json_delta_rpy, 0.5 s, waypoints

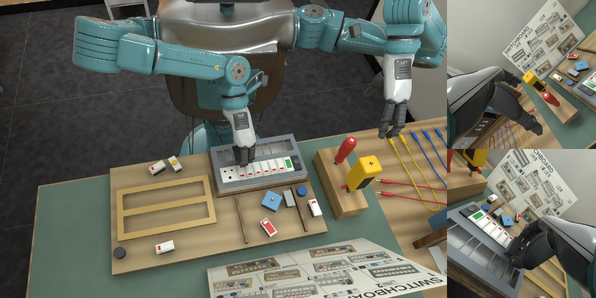R 419 15 130, 0 -1 -100, 99 11 0, 39, tips 15 19 124, 21 73 125, 4 74 126. L 432 309 279, 0 0 -100, -100 0 0, 96, tips 15 12 123, 21 -106 124, 4 -106 125. Camera 842 -78 854, -51 5 -86, 9 100 0

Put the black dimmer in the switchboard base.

{"right": {"position": {"x": -35.9, "y": 45.8, "z": -21.2}, "rotation": {"roll": 0.4, "pitch": 0.3, "yaw": -0.3}, "grip": 0.26, "thumb": {"thumb_x": 1.0, "thumb_y": 17.5, "thumb_z": -3.5}, "index": {"index_x": -0.2, "index_y": -11.5, "index_z": -2.0}, "middle": {"middle_x": -0.3, "middle_y": -7.0, "middle_z": -2.0}}, "left": {"position": {"x": -0.1, "y": 0.0, "z": 0.4}, "rotation": {"roll": -0.1, "pitch": 0.0, "yaw": 0.0}}}
